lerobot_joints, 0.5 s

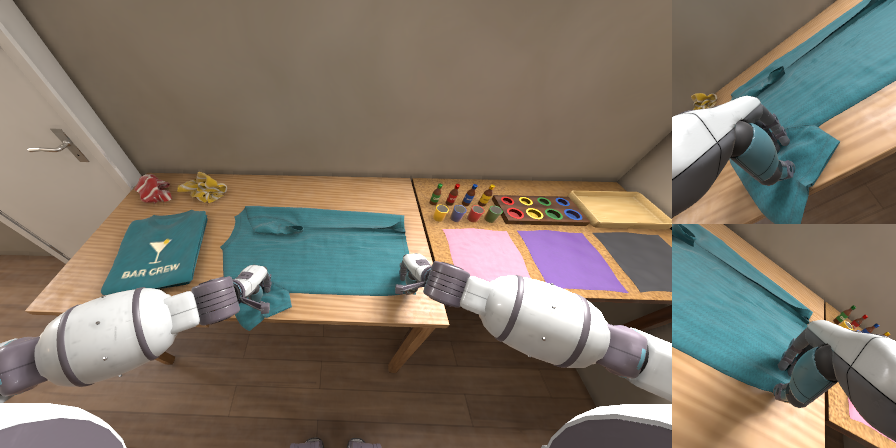R joints 29 59 -59 123 12 -66 71, 488 -229 821, 1 0 -100, 100 -3 1, 25, tips 21 35 153, 30 81 155, 6 80 154. L joints 27 63 -62 128 10 -63 71, 445 230 821, -1 0 -100, -100 4 1, 28, tips 21 -33 153, 30 -82 154, 6 -80 154. Torso joints 568. Base. Head 0 49. Camera 105 0 1546, 66 0 -75, 0 -100 0
{"right_j1.pos": 28.8, "right_j2.pos": 58.7, "right_j3.pos": -59.5, "right_j4.pos": 123.5, "right_j5.pos": 11.8, "right_j6.pos": -65.5, "right_j7.pos": 70.6, "right_grip.pos": 21, "right_thumb_x.pos": 21.0, "right_thumb_y.pos": 35.1, "right_thumb_z.pos": 153.4, "right_index_x.pos": 29.7, "right_index_y.pos": 81.2, "right_index_z.pos": 154.6, "right_middle_x.pos": 5.8, "right_middle_y.pos": 79.8, "right_middle_z.pos": 154.4, "left_j1.pos": 27.3, "left_j2.pos": 62.6, "left_j3.pos": -62.1, "left_j4.pos": 127.6, "left_j5.pos": 10.2, "left_j6.pos": -62.8, "left_j7.pos": 71.1, "left_grip.pos": 23, "left_thumb_x.pos": 21.2, "left_thumb_y.pos": -33.1, "left_thumb_z.pos": 153.1, "left_index_x.pos": 29.8, "left_index_y.pos": -82.5, "left_index_z.pos": 154.0, "left_middle_x.pos": 5.7, "left_middle_y.pos": -80.4, "left_middle_z.pos": 154.2, "t1.pos": 568.0, "forward.pos": 0.0, "left.pos": 0.0, "turn_left.pos": 0.0, "pan.pos": 0.1, "tilt.pos": 48.6}

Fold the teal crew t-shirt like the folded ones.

{"right_j1.pos": 28.9, "right_j2.pos": 58.5, "right_j3.pos": -59.6, "right_j4.pos": 123.1, "right_j5.pos": 12.1, "right_j6.pos": -65.6, "right_j7.pos": 70.3, "right_grip.pos": 7, "right_thumb_x.pos": 21.1, "right_thumb_y.pos": 44.2, "right_thumb_z.pos": 153.5, "right_index_x.pos": 29.7, "right_index_y.pos": 71.9, "right_index_z.pos": 154.7, "right_middle_x.pos": 5.8, "right_middle_y.pos": 70.5, "right_middle_z.pos": 154.5, "left_j1.pos": 27.9, "left_j2.pos": 62.1, "left_j3.pos": -61.8, "left_j4.pos": 126.8, "left_j5.pos": 10.9, "left_j6.pos": -62.7, "left_j7.pos": 70.4, "left_grip.pos": 13, "left_thumb_x.pos": 21.1, "left_thumb_y.pos": -39.8, "left_thumb_z.pos": 153.1, "left_index_x.pos": 29.7, "left_index_y.pos": -77.1, "left_index_z.pos": 154.4, "left_middle_x.pos": 5.7, "left_middle_y.pos": -72.0, "left_middle_z.pos": 154.2, "t1.pos": 567.3, "forward.pos": 0.1, "left.pos": 0.0, "turn_left.pos": 0.0, "pan.pos": 0.1, "tilt.pos": 48.6}
